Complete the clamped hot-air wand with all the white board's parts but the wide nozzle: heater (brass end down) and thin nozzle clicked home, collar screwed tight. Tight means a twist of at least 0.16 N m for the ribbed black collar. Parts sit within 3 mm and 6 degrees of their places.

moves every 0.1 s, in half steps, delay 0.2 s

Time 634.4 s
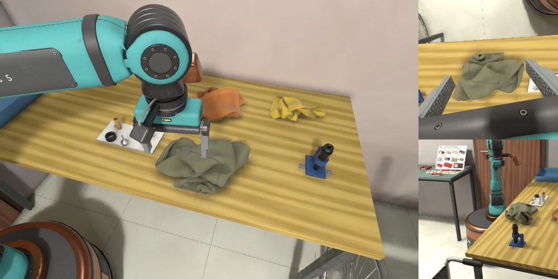C549 R480598322500600500400500509110

R497498499
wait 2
R495496498 B500499500
R493496499 B500498500
R491496499 B499497500
R489498500 B499496500
R489498500 B499495500
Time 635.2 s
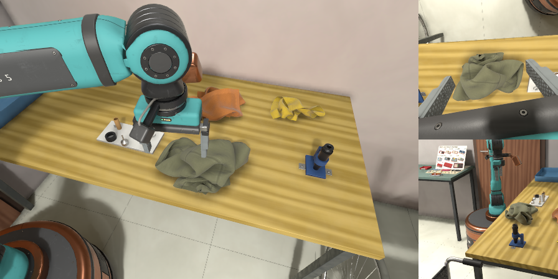C549 R480598322500600500400500509110

R487498501 B499495500
R486496502 B499495500
R483496501 B499494500
R484496503 B499493500
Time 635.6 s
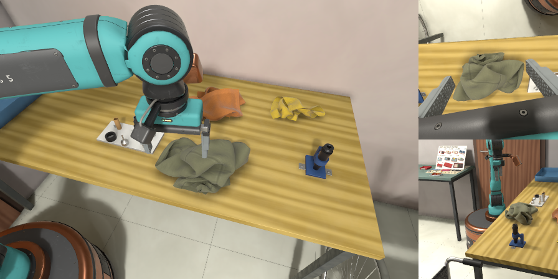C549 R480598322500600500400500509110

R482498503 B499493500
R480498504 B499492500
R477496503 B498492500
R479498502 B498491500
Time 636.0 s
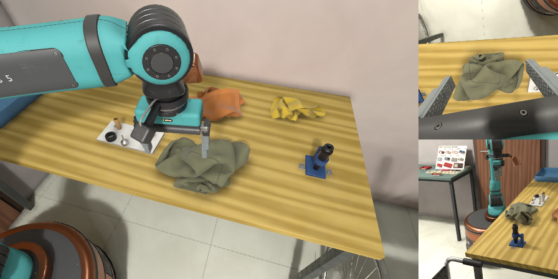C549 R480598322500600500400500509110

R477498503 B498490500
R474498505 B498489500
R474496505 B498489500
R472494505 B498489500
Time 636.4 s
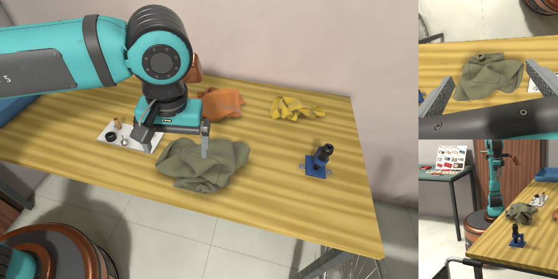C549 R480598322500600500400500509110

R472496505 B498489500
R470498506 B498488500
R469498504 B498487500
R468498507 B498486500
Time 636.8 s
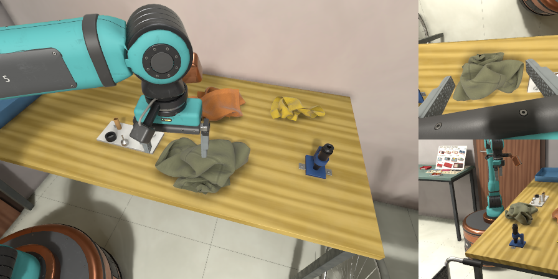C549 R480598322500600500400500509110

R468498507 B497486500
R466496508 B497486500
R466496506 B497486500
R464498507 B498485500
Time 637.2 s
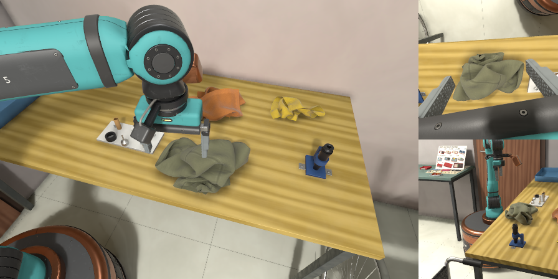C549 R480598322500600500400500509110

R464498507 B497484500
R462496507 B497484500
R462496507 B497484500
R460498508 B497484500
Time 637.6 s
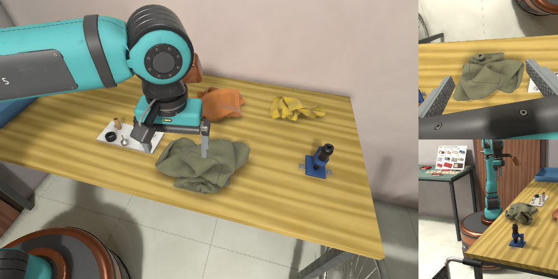C549 R480598322500600500400500509110

R462498507 B497484500
R460496508 B497483500
R460498508 B497483500
R460498508 B497483500
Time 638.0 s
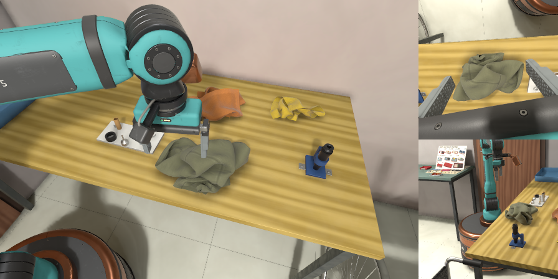C549 R480598322500600500400500509110

R458498509 B497483500
R458496509 B497482500
R460496508 B497482500
R458496509 B497482500
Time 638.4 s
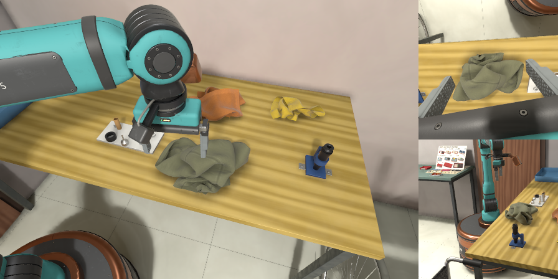C549 R480598322500600500400500509110

R458498509 B497482500
R458498509 B497482500
R458498509 B496482500
R458498509 B496482500
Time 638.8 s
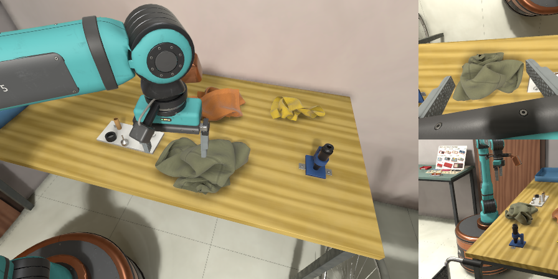C549 R480598322500600500400500509110

R458496509 B497483500
R458496509 B497483500
R456498510 B497482500
R459498506 B497482500
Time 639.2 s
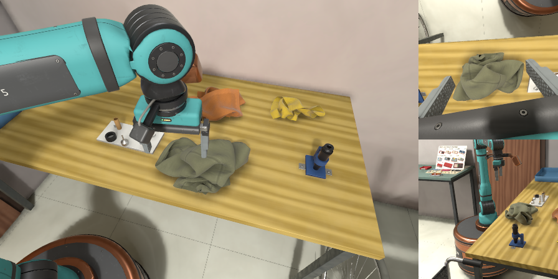C549 R480598322500600500400500508110

R460498508 B497483500
R458496509 B497483500
R460498508 B497483500
R460498508 B497483500
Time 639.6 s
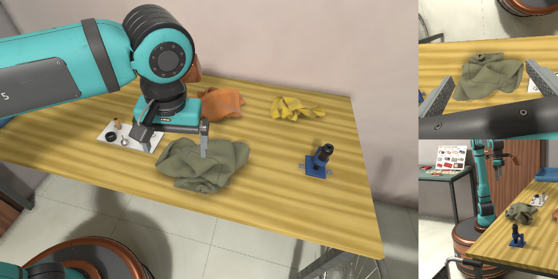C549 R479598322500600500400500509110

R462498507 B497483500
R462498507 B497484500
R462498507 B497484500
R462496507 B497484500
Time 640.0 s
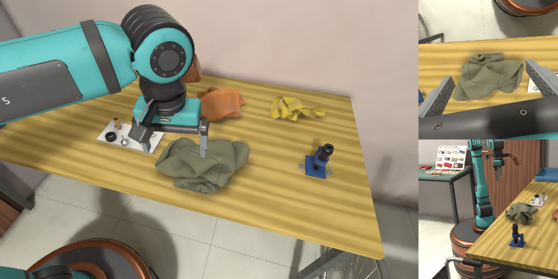C549 R480598322500600500400500509110

R464496507 B497484500
R466498508 B497485500
R466498508 B497486500
R466498506 B497486500
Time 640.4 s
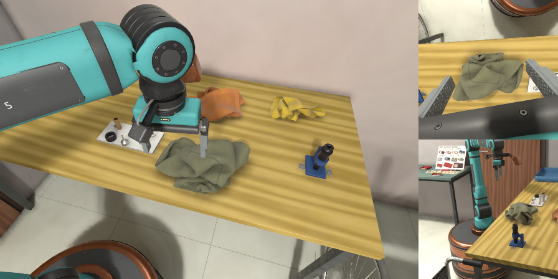C549 R480598322500600500400500509110

R466498506 B498486500
R470498506 B498487500
R471498508 B498487500
R470498506 B497488500
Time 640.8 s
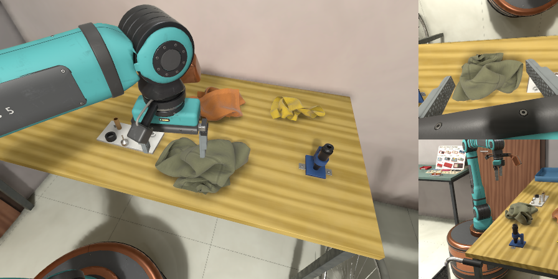C549 R479598322500600500400500509110

R471498504 B498488500
R473498503 B498489500
R476498506 B498489500
R478498505 B498489500
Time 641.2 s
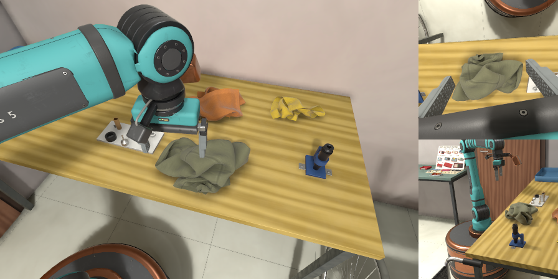C549 R479598322500600500400500509110

R477498503 B498490500
R477498503 B498491500
R479498502 B498492500
R482498503 B499492500
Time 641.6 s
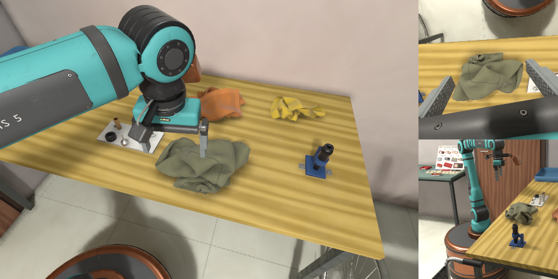C549 R479598322500600500400500509110

R484498503 B499493500
R484498503 B499493500
R486498502 B499494500
R487498501 B499494500
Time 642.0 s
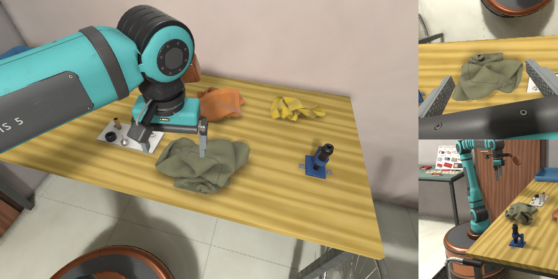C549 R479598322500600500400500509110

R487498501 B499495500
R489498500 B499496500
R491498499 B499497500
R493498499 B500497500
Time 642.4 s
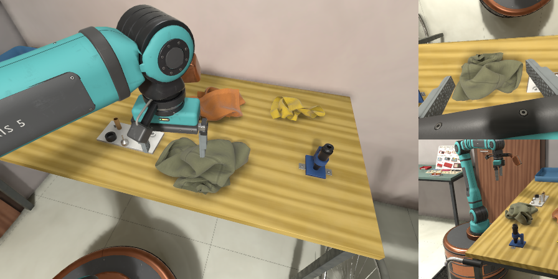C549 R479598322500600500400500509110

R495498498
B500499500
R497498499
hold
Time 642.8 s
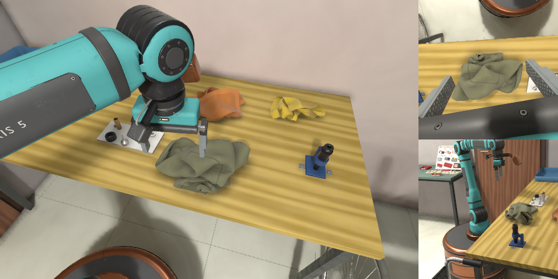C549 R479598322500600500400500509110

hold
R498498501500500500460
R493502509500498500460
R483508522500494500460
R470518547500490500460
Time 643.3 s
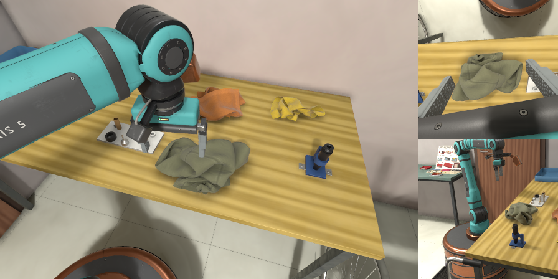C549 R479598322500600500400500508095

R456526571500488500463
R448532587503488501500
R442534594503488501500
R440536595503486501500
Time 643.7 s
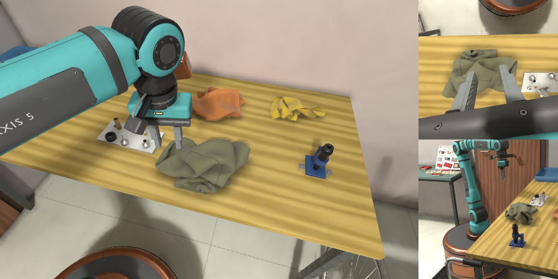C549 R473601332500600499400500502030

R439536596500486500500
R441538597501486502500
R441540597501486502500
R443542596503486501500
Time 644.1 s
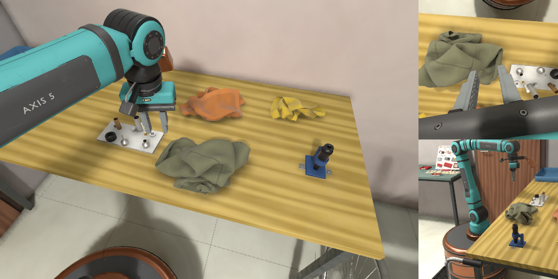C549 R462608350501600499400501494030

R442544594503486501500
R443546591503486501500
R443552591501486502500
R444558589501488502500
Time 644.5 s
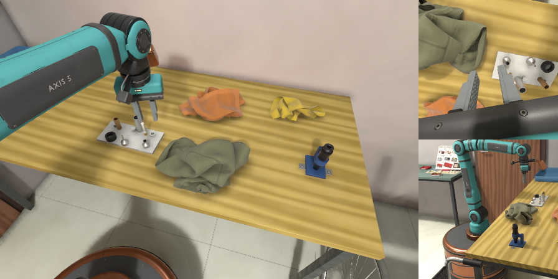C549 R453615366501600500401500486030

R447564585501488502500
R455572573503486501500
R464574559502486499500
R476564536500488500500
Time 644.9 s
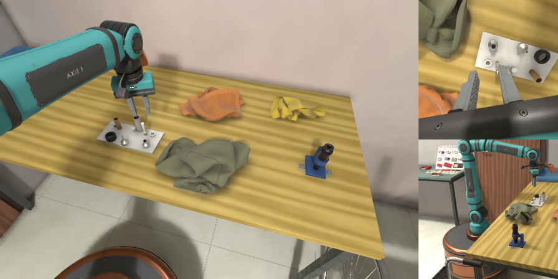C549 R441628385500600499403500476030

R488548518501492502500
R496524506
R500508500
hold
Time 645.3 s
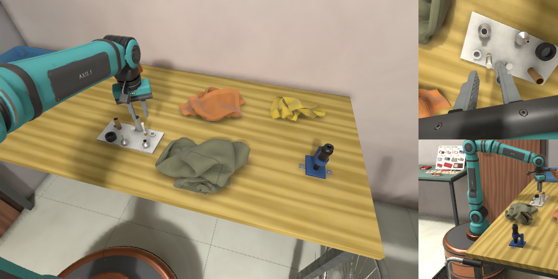C549 R437640392500600500405500469030

hold
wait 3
R498496496
hold
hold
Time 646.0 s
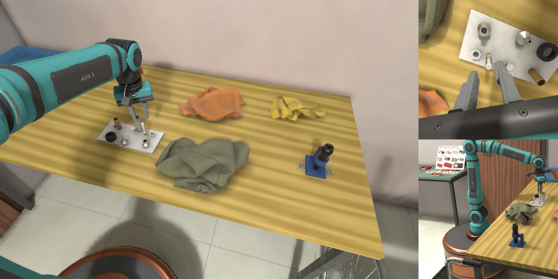C549 R437640392500600500405500469030

hold
R500510500499500498500
R498524501
R498546501
R498556501
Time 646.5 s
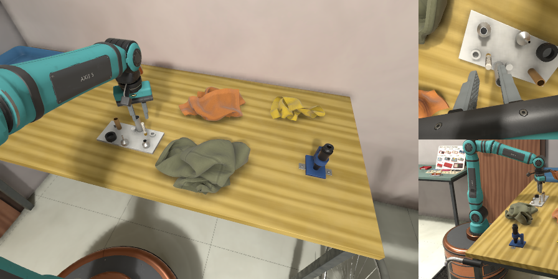C549 R437641392500600500405500469030

R500552500
R499538498
R499520498
R499510498
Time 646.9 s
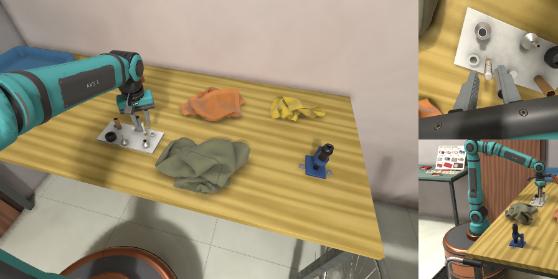C549 R437650392500600499405500469030

hold
hold
R499498498500500500470
hold
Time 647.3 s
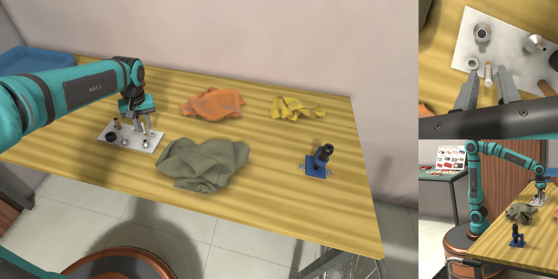C549 R437653392500600500405500469030

hold
hold
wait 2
R501482497
R501464497
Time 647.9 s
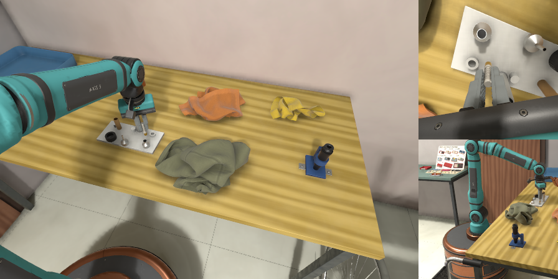C549 R437653392500600500405500469011

R501436497
R507420497
R535416491
R568424482
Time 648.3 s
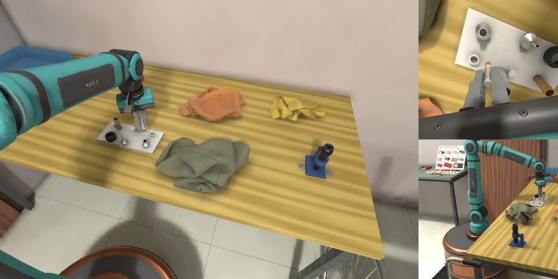C549 R437644392500600500405500469011

R598440476
R612450472
R618462471
R620466471
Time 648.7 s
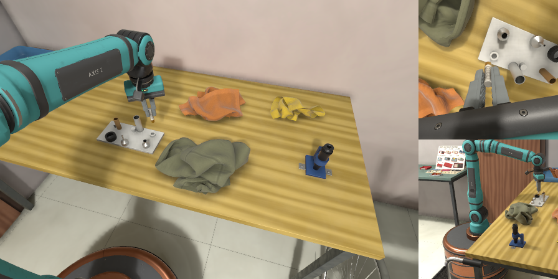C549 R453632388500600500405500469011

R622472470
R624474469
R624476469
R624478469
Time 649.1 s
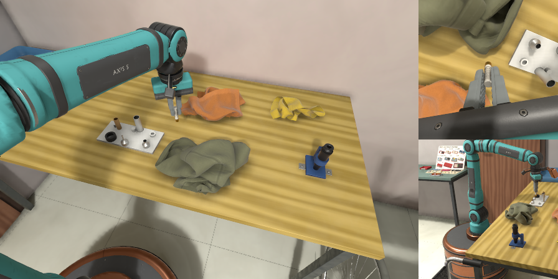C549 R476626383499600500405499469011

R624480469
R624482469
R625482471
R625486471
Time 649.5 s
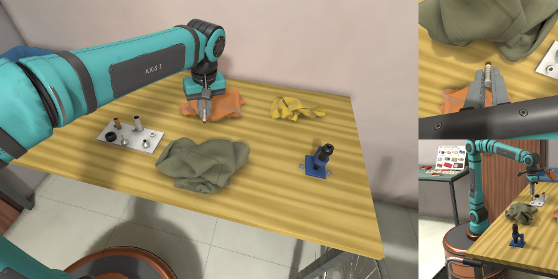C549 R496623378500600500405500469011

R624486469
R624488469
R624488469
R625490471
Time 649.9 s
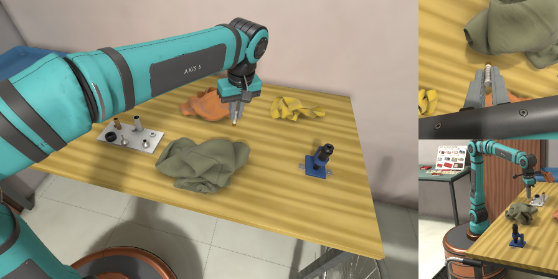C549 R520620373500600500405500469011

R624490469
R622490470
R622492470
R624496469
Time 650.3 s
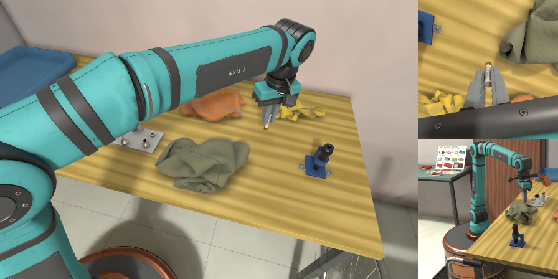C549 R543619367500600500405500469011

R624498469
R622500470
R618506471
R610512473
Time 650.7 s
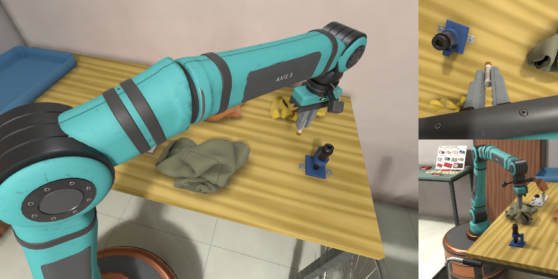C549 R570618361500600500405500469011

R582518478
R550518485
R520512491
hold
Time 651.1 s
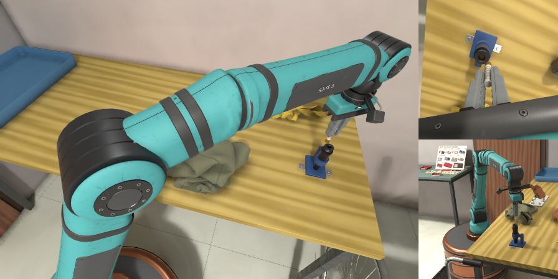C549 R586621358500600500405499469011

R499498498
hold
hold
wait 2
R497496499
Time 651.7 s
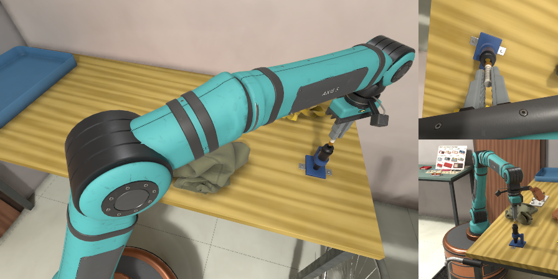C549 R588623357500600500405500469011

R496496500
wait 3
R500504496
R502512495502498499500
R502516495
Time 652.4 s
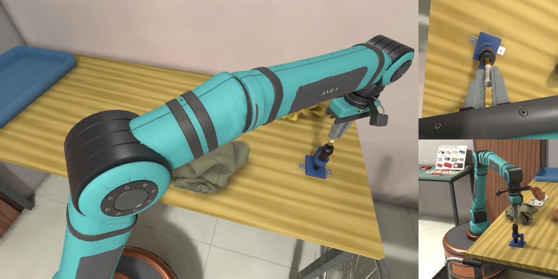C549 R587622357500600500405500469011

R501512497
R497510499
R497512499
R497514499
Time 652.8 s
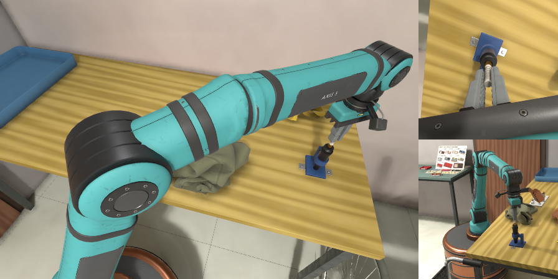C549 R588626357500600500405501468011

R498512496
R499512498
R499516498
R499520498
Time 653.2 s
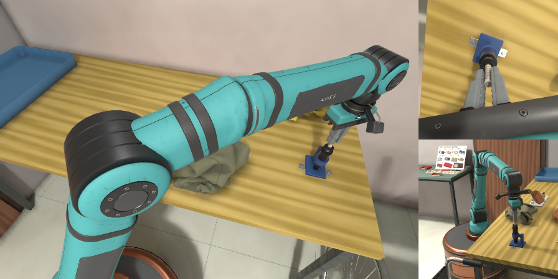C549 R588627357501600500405501468011

R499522498
R499524498
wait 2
R499510498
R499496498
R499494498
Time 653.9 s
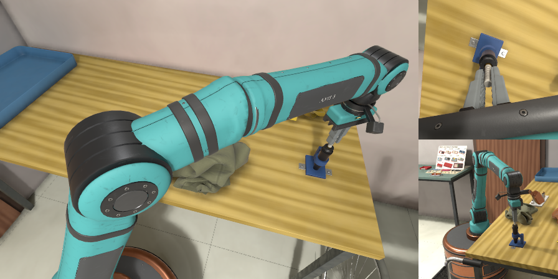C549 R588628357501600500405501468011

hold
hold
R497494497502500499519
hold
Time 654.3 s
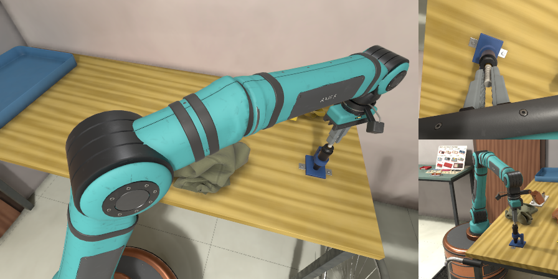C549 R588628357500600500405500468011

hold
hold
R499494498
R499480498
R497462499
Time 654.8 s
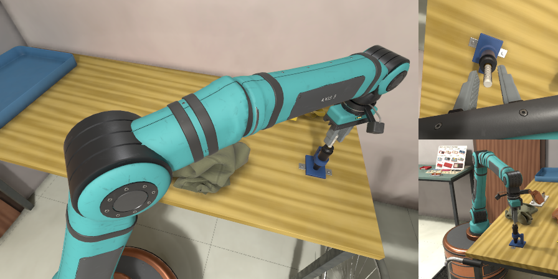C549 R588627357500600500405500468030

R496444500
R486438502
R456452508
R420474517
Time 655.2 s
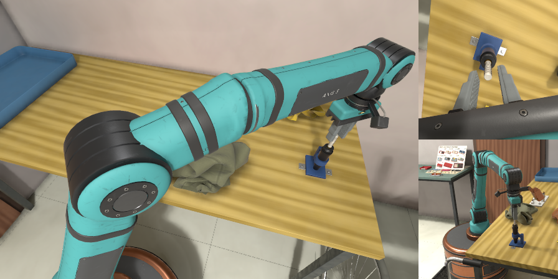C549 R588620357500600501405501468030

R391490525
R377498528500500500506
R371502529
R371506529
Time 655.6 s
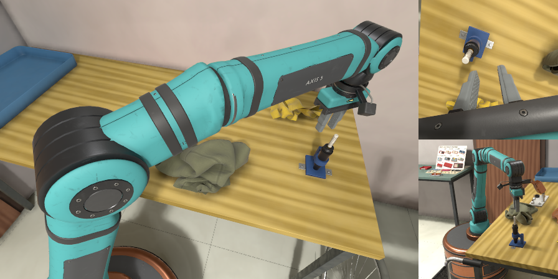C549 R576616360501600500405501468030

R371506529
R371508529
R371508529
R371508529
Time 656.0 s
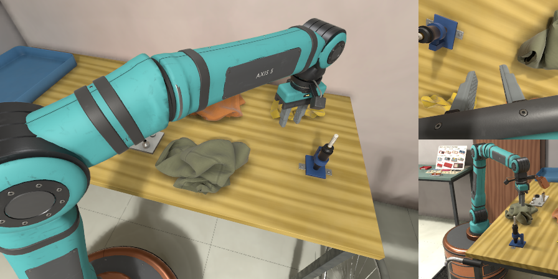C549 R549618366501600500405501468036

R371510529
R371510529
R371512529
R372512531
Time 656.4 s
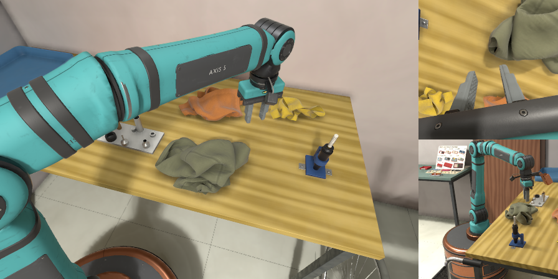C549 R525620372501600500405501468036

R372512531
R372512531
R371514529
R371514529
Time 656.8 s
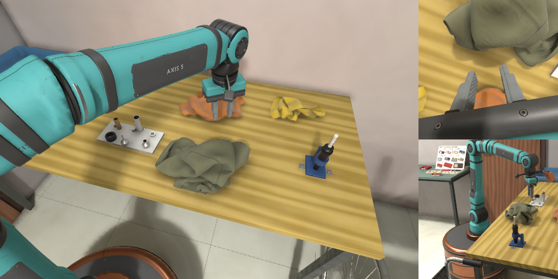C549 R504623377501600500405501468036

R371516529
R372516531
R372516531
R372518531
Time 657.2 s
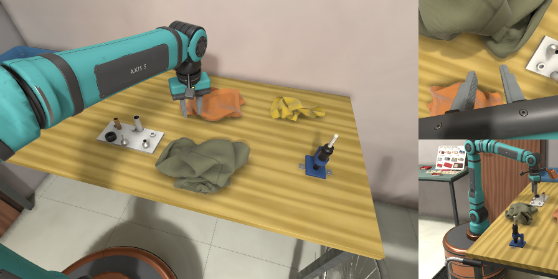C549 R477626383501600500405501468036

R371518529
R371522529
R374522530
R374524532
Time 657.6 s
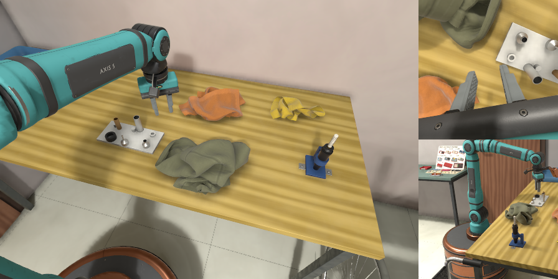C549 R453630389501600500405501468036

R374526532
R375530529
R380536529
R389538525
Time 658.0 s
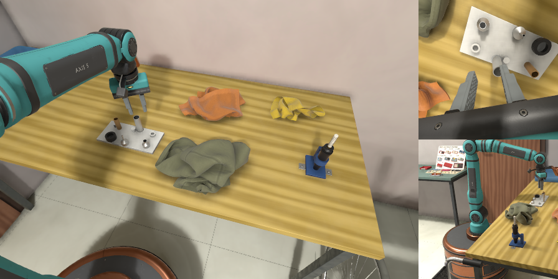C549 R430635395501600500405501468036

R417538520
R449534513
R479520507
hold
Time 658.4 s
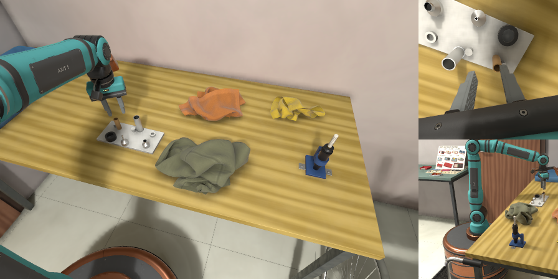C549 R411643399501600500405501468036

R499498498
hold
hold
hold
